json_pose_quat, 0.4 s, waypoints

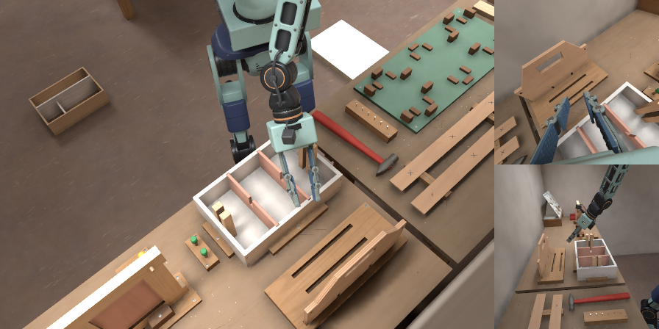R 610 -66 199, 63 -1 -77, -2 -100 0, 35. Base. Camera 1050 -235 1092, -53 6 -84, 27 96 -10
{"arm": {"position": [0.610, -0.066, 0.199], "rotation": [0.003, 0.941, -0.011, 0.337], "gripper": 0.035}, "base": [0.000, 0.000, 0.000]}

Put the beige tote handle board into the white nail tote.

{"arm": {"position": [0.689, -0.055, 0.237], "rotation": [0.091, 0.915, -0.206, 0.336]}}
